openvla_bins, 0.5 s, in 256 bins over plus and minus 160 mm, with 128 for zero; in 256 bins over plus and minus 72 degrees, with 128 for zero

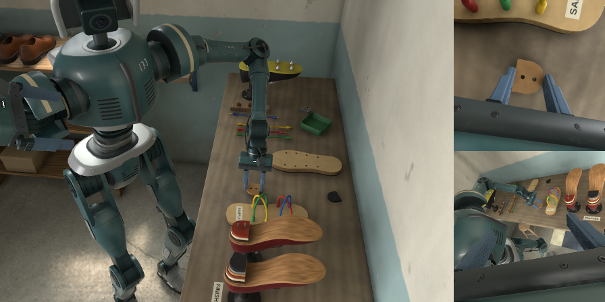R -324 -61 783, 70 5 71, 38 81 -44, 110. L 92 123 1395, -5 92 39, -99 -9 10, 43. Base. Camera 1809, 0 -76 -65

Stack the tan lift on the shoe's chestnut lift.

128 128 128 128 128 128 255 128 65 61 129 130 125 77 128 128 128
